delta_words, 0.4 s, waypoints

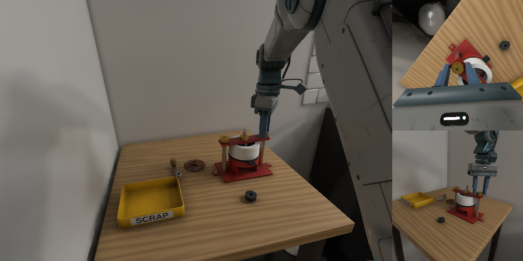R 207 272 590, 1 100 0, -48 0 -88, 35. Camera 407, -1 41 91, 100 4 0

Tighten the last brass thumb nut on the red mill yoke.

R left 1 away 1 ccw 55 tipleft 1
